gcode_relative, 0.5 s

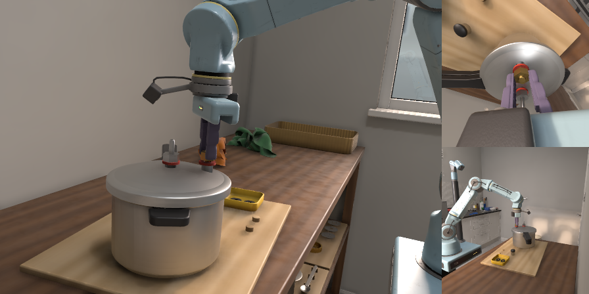R 501 277 194, 1 0 -100, -71 70 -1, 20. Camera 220 852 335, 40 -89 -21, -90 -42 8

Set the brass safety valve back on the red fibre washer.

G91 G1 X0.0 Y0.1 Z0.0 A-0.2 B0.0 C-1.5 S32.4
